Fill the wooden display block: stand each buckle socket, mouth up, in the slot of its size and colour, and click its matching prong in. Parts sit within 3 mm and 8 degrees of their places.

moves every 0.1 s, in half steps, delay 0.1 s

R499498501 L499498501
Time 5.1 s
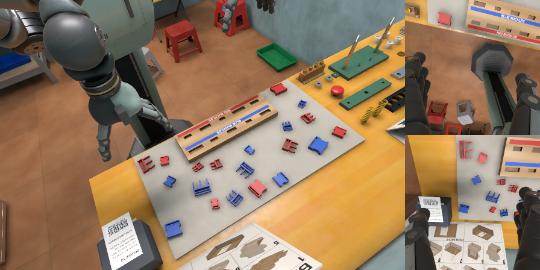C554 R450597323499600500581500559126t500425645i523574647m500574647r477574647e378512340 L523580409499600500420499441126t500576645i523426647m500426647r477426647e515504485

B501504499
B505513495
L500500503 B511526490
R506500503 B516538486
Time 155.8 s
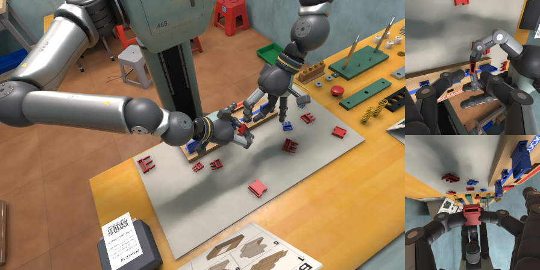C554 R516629347570560540450500587016t500482628i523578645m500516630r477582644e391576336 L522619348449582472428442461021t500520645i523398629m500481646r477398629e585538438

L497498500
hold
hold
hold
L491514498498502499500
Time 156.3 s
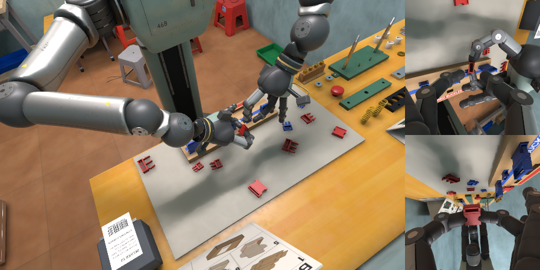C554 R516630347570560540450500587016t500482628i523578645m500516630r477582644e391576336 L521619348449582473428442461021t500520645i523398629m500481646r477398629e585538438

L484528495
L482526493
L488518496498500499500
L490512500
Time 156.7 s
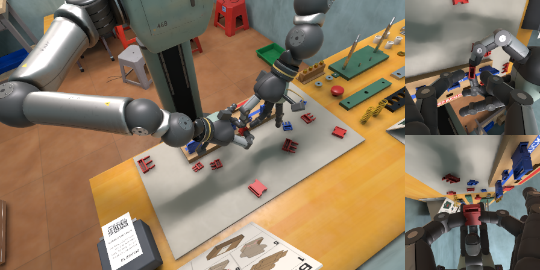C554 R516630347570560540450500587016t500482628i523578645m500516630r477582644e391576336 L519623346450582473428443462021t500520645i523398629m500481646r477398629e584540435

L493506502t500498500m500501500
L497502500t500495500m500505500
L497502500t500495500
Lt500495500m500505500
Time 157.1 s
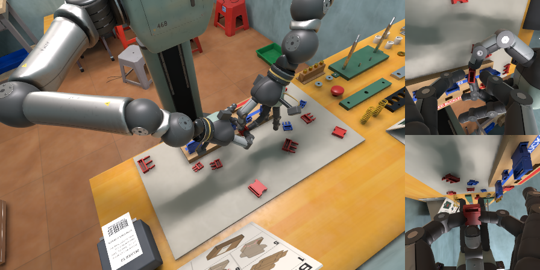C554 R516630347570560540450500587016t500482628i523578645m500516630r477582644e391576336 L518625346450582472427443462019t500519645i523398629m500482646r477398629e583541433

Lt500495500m500505500
Rt500507497m500486492r500506496 Lt500495500m500505500
Lt500495500m500505500
Lt500499500m500502500
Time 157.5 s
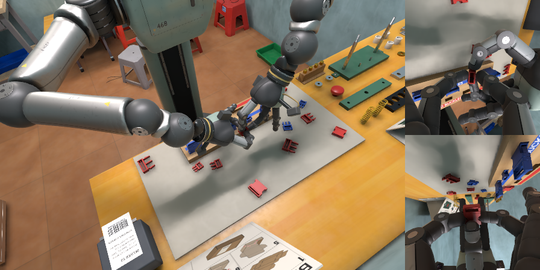C554 R516630347570560540450500587016t500482628i523578645m500516630r477583644e391576336 L517625346450582472427443462009t500513645i523398629m500487647r477398629e583541433

Rt500505498m500490495r500505497 Lt500488495i500503502m500519491r500501501
Rt500502499m500496498r500501499 L500496503t500477487i500506505m500535478r500504504
R499496502t500499500m500500501r500499500 Lt500469480i500506505m500544466r500507506
R493492499m500501500 L500498503t500471481i500506505m500543467r500508506
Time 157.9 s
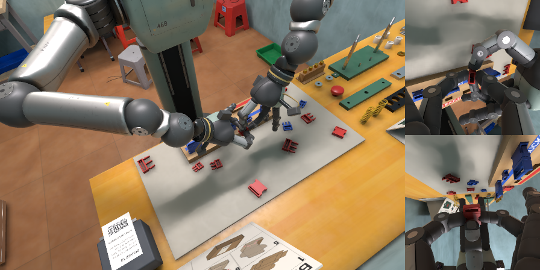C554 R516629347570560540450500587017t500482628i523578645m500516630r477584643e391576336 L518625346450582472427443462005t500511645i523400631m500489646r477399630e583541433

R487488494t500499500 L503500505t500470481i500506505m500544467r500507505
R479482488t500499500m500501499r500504498 L506502521503496500500t500471482i500507505r500506505
R474476479t500497500i500508496m500503500r500507496 L505504535507488501500i500507504r500507504
R475478464496500505500t500493500i500514492m500507500r500512493 L493504546520468501500i500507504r500507504
